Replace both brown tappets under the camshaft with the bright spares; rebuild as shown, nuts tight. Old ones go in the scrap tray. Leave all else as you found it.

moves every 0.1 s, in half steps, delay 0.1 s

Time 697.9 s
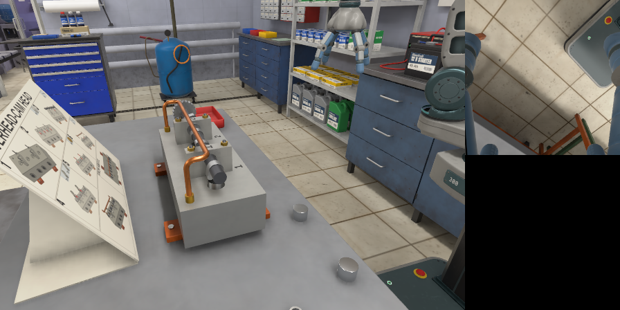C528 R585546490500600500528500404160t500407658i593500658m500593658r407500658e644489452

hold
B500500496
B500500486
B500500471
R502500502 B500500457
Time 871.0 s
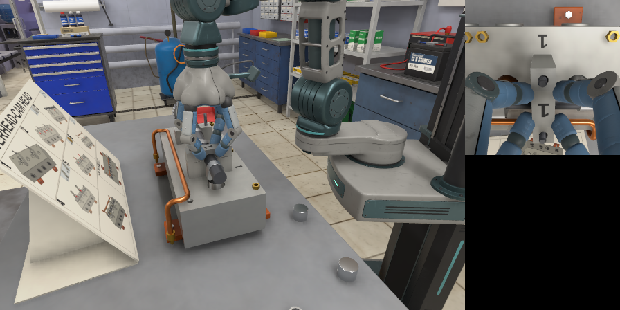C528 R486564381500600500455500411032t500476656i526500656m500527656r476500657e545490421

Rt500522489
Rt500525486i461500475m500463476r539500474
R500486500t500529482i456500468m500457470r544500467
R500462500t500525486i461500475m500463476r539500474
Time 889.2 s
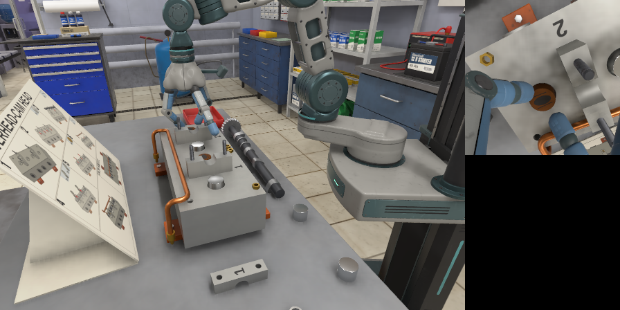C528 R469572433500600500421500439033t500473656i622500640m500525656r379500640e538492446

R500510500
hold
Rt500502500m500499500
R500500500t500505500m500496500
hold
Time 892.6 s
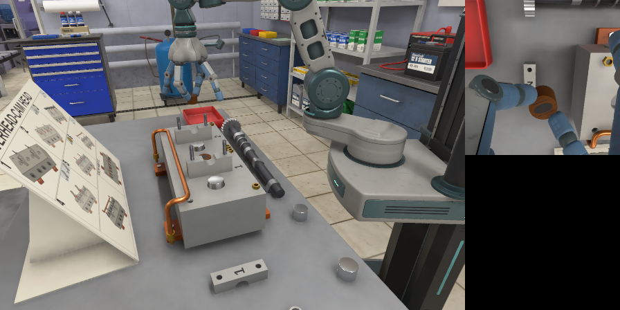C528 R467561469501600499458500409025t500479657i597500656m500523657r401500655e538495461

R496532606502458502500
R494532607502458500500
R494530609500458500500
R494530609500458502500
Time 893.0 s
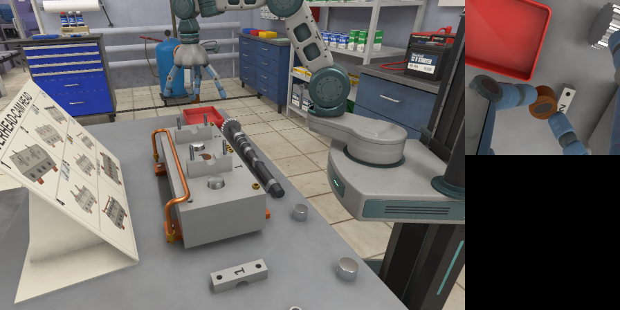C528 R466567489500600500484500401025t500479657i597500656m500523657r401500655e535499471

R496530606502460502500
R496528600502462502500
R495526586502466500500
R496520566502474500500
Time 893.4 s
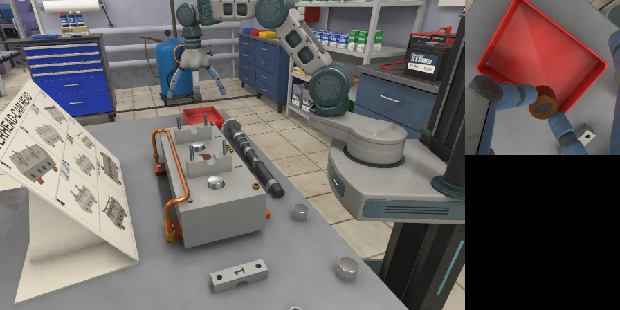C528 R465575514500600499517499402025t500479657i597500656m500523657r401500655e529507483

R497512544502484502500
R497504520502492502500
hold
R500500498500500500500
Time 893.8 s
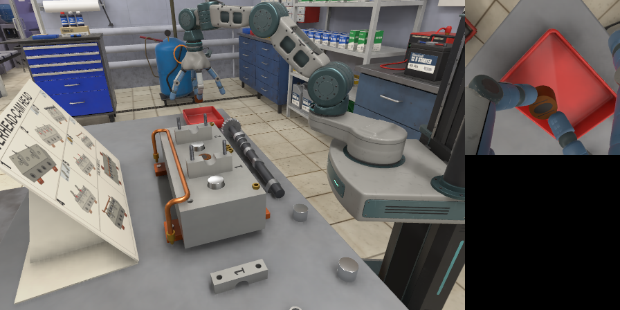C528 R464578525500600500531500405025t500479657i597500656m500523657r401500655e526513488

hold
hold
R502524496t500512495m500479489r501500501
R506548494
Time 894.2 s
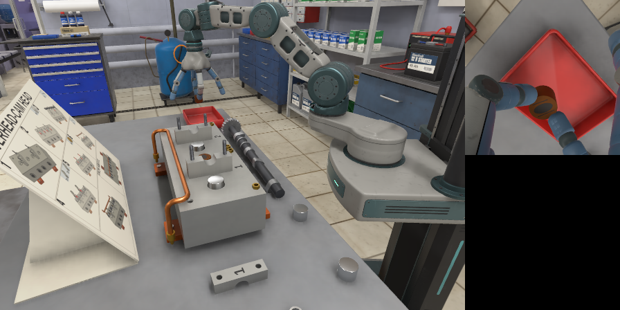C528 R464578525500600500531500405025t500479657i597500656m500523657r401500655e526513488

R508564494
R506564494
R502554494
R502536498
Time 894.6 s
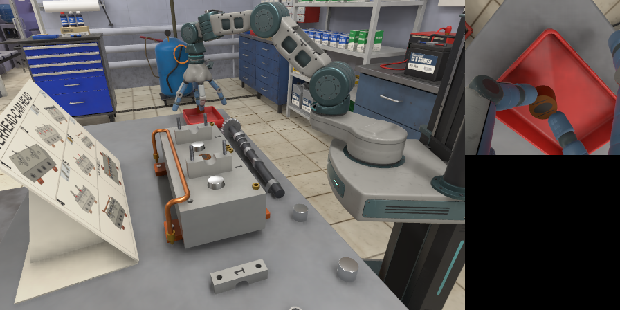C528 R466590524500600500531500405025t500479657i597500656m500523657r402500656e527513488

R502518500
hold
hold
hold
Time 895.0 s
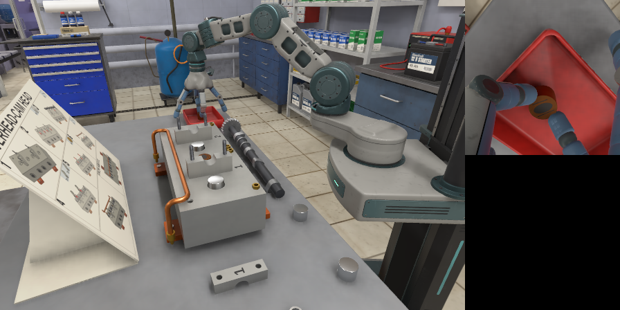C528 R466595523500600500531500405025t500479657i597500656m500523657r402500656e527514489

R500500500t500506497m500489495
Rt500499500m500499500
Rt500498500m500502500
Rt500496500m500504500
Rt500494500i508500496m500507500r492500496
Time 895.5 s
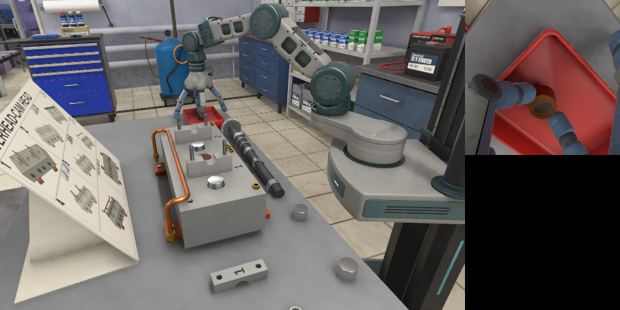C528 R466595523500600500531500405028t500476657i597500656m500524657r402500656e527514489

Rt500493500i517500490m500507500r485500492
Rt500496500i518500489m500504500r482500488
Ri517500488r485500489
Ri512500491r489500491
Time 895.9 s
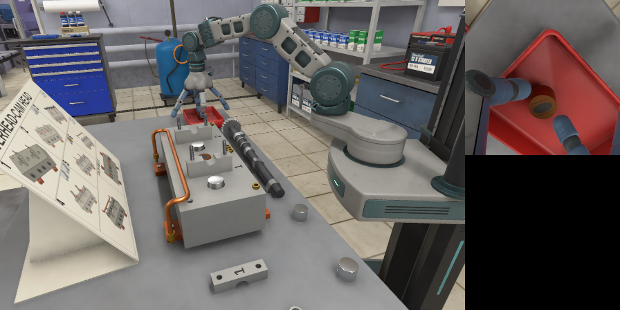C528 R466595523500600500531500405042t500470657i610500648m500530657r390500649e527514489

Ri508500493r492500493
hold
Ri503500498r496500496
Ri501500500
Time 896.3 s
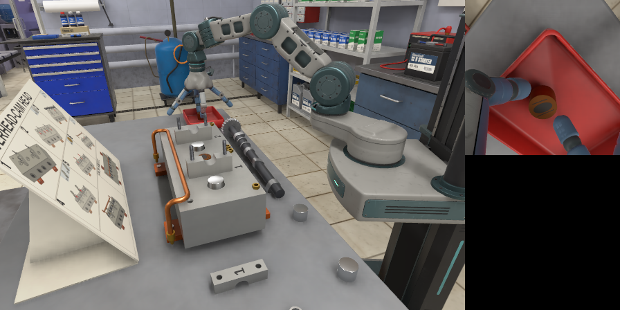C528 R466595523500600500531500405042t500470657i622500639m500531657r378500640e527514489

R500494500i501500500
R500470500
R500442496
R503428480e515480487
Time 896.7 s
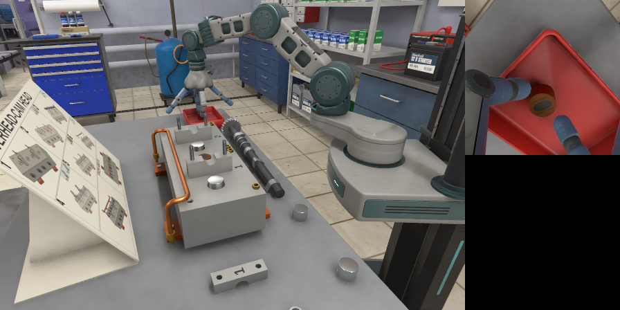C528 R466593523500600500531500405042t500470657i624500638m500531657r376500638e527513488

R506430462500506500500
R508444439500520500500
R509460419500534500500
R510464403498544498500
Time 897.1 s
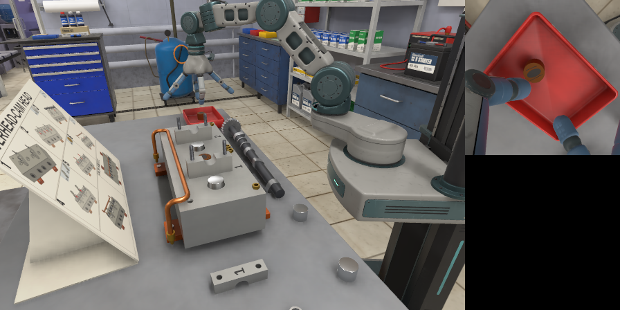C528 R467579516499600500525500403042t500470657i624500638m500531657r376500638e531507484

R512462397498550498500
R514462393500550498500
R513462389500550500500
R514460391498552500500
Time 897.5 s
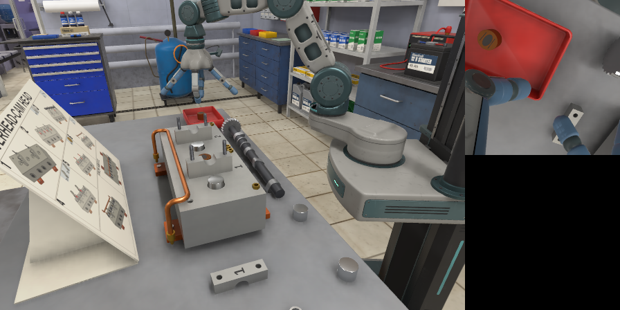C528 R469571495500600501490501400042t500470657i624500638m500531657r376500638e538498472

R512460393498552498500
R512462391498550498500
R511464389498550498500
R514462391498552498500e518488465
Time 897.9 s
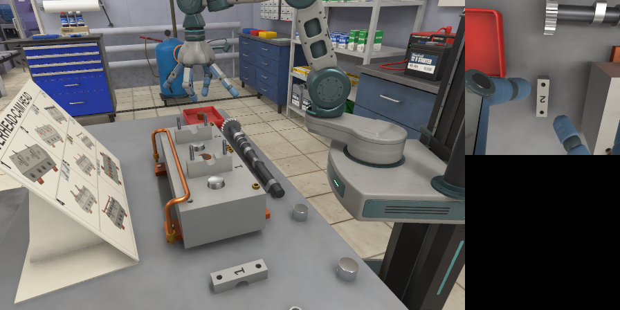C528 R472563472499600501454500411042t500470657i624500638m500531657r376500638e544493461

R514466391498552498500
R513478389498550500500
R511490385500550500500
R513496385500550498500
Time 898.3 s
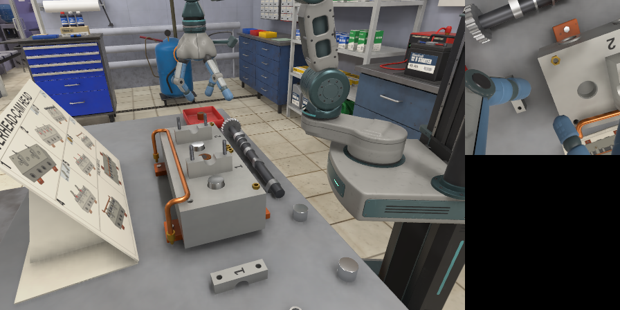C528 R475556448499600500424500435042t500470657i624500638m500531657r376500638e547490453

R513498385498550498500
R513500387498552500500
R513500387498552500500
R513498385498550500500
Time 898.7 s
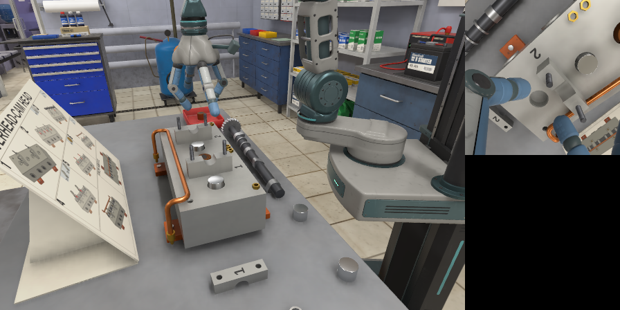C528 R478556424500600501405500468042t500470657i624500638m500531657r376500638e547489444

R513498387498550500500
R512500401498544500500
R509504417498538500500
R507522444498528500500
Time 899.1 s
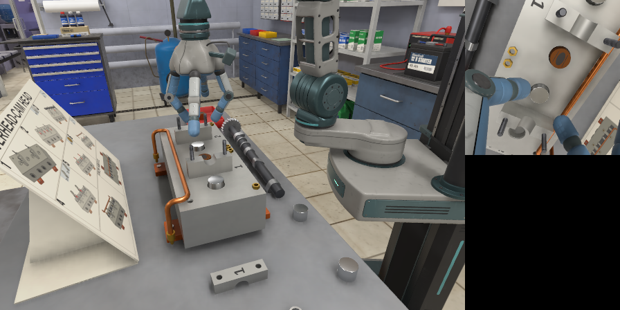C528 R481555401500600500400500503042t500470657i624500638m500531657r376500638e545489434

R504544468500518500500
R501566488500508498500
R500574498
R500564500498500500500e488504507
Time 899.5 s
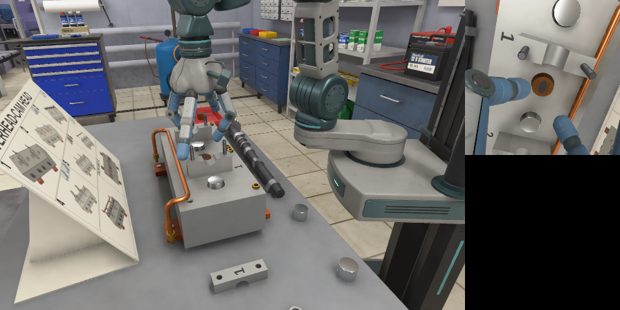C528 R482564392500600501402500518042t500470657i624500638m500531657r376500638e543490429

R500546500t500504500m500496500
R500524502
Rt500504500
Rt500504500m500496500
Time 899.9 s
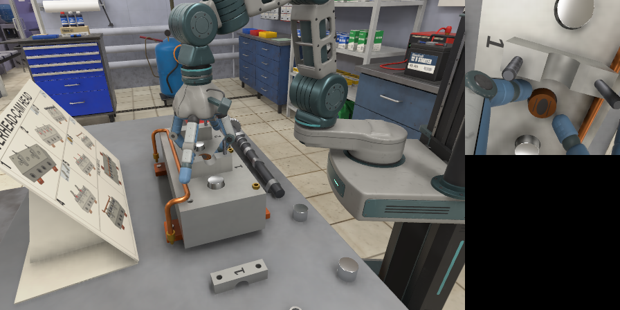C528 R482574392500600500402500518036t500472657i624500638m500528657r376500638e540491430

Rt500504500
Rt500504500m500496500
R500500500t500504500m500496500
Rt500499500m500499500
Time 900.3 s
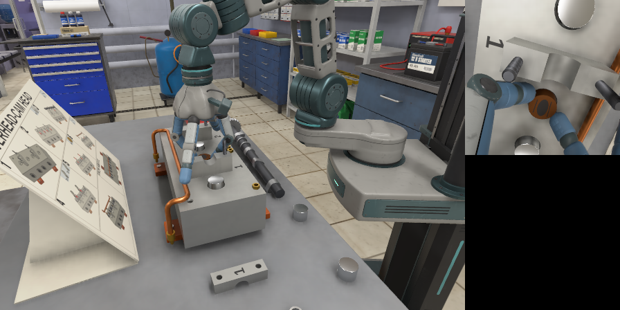C528 R482574392500600500402500518028t500477657i624500638m500524657r376500638e541491430

Rt500504498i499500501m500493497r501500501
Rt500510495i496500504m500486493r505500504
Rt500514493i493500506m500480490r507500506
Ri493500506r507500506
Ri493500506r507500505
Ri493500505r507500505
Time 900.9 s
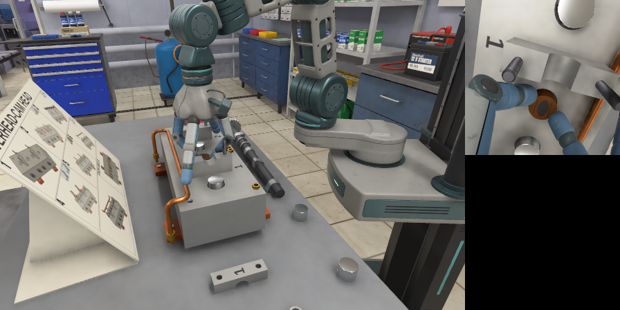C528 R482575392500600500402500518025t500479656i618500643m500523657r382500643e541491430

Rt500512495i493500505r507500505
Ri494500504r507500505
R500486500i493500504r507500505
R500462500i494500504r507500504
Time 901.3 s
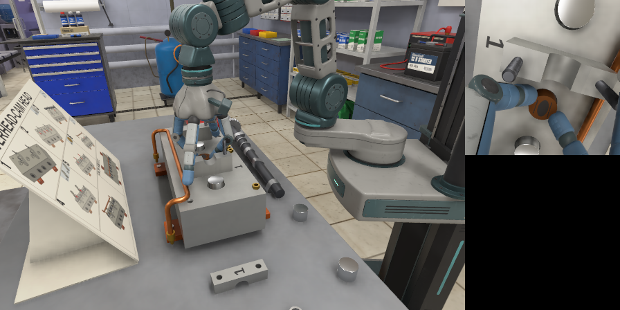C528 R482575392500600500402500518025t500479656i610500649m500523657r390500649e541491430

R500436500i494500503m500480490r506500503
R500414500i495500503
R499414510i497500501r505500502
R498434528500504500500i497500502r505500502
